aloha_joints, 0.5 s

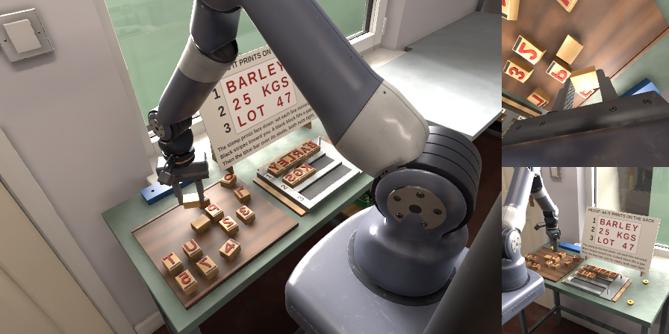R joints -18 53 86 0 41 -131, 511 145 70, 1 0 -100, 53 85 1, 39. Torso joints 507. Base. Camera -56 364 621, 63 -46 -63, -64 -77 -8
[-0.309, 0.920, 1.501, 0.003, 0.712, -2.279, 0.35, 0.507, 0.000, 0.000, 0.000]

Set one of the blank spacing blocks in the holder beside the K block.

[-0.041, 0.797, 1.707, 0.000, 0.633, -2.179, 0.26, 0.507, 0.000, 0.000, 0.000]
